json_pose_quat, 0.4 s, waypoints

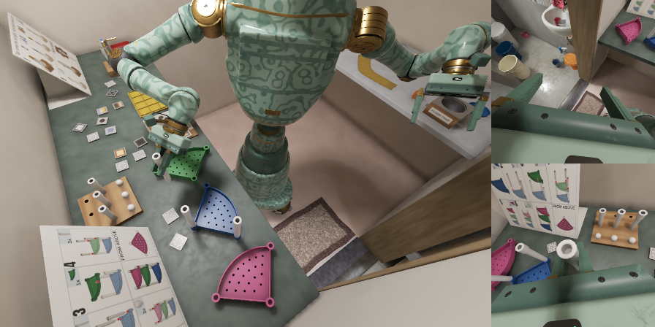R 493 -317 199, 73 -30 -62, -38 -93 0, 17. L 307 442 340, 74 -7 -67, -36 -89 -29, 110. Base. Camera 803 -25 754, -56 -6 -83, -15 99 3
{"right": {"position": [0.493, -0.317, 0.199], "rotation": [0.083, 0.883, -0.174, 0.427], "gripper": 0.017}, "left": {"position": [0.307, 0.442, 0.340], "rotation": [0.062, -0.884, 0.229, -0.403], "gripper": 0.110}, "base": [0.000, 0.000, 0.000]}

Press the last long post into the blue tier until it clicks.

{"right": {"position": [0.460, -0.228, 0.166], "rotation": [0.089, 0.880, -0.188, 0.427], "gripper": 0.000}}
